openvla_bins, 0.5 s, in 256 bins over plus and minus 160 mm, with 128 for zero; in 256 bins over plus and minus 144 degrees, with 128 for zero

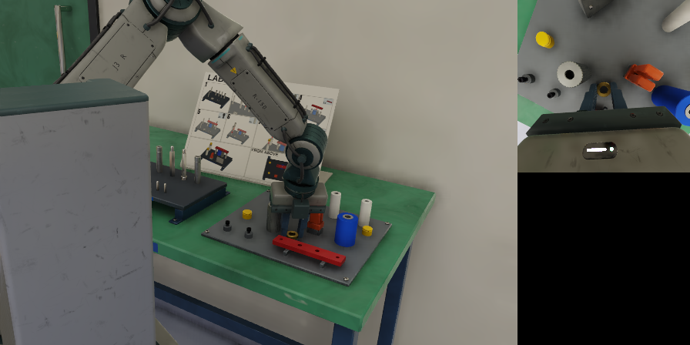R 73 127 1026, -8 79 61, 99 2 10, 25. Base. Camera 497, 5 -93 -36

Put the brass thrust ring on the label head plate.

125 90 115 128 114 122 0 128 128 128
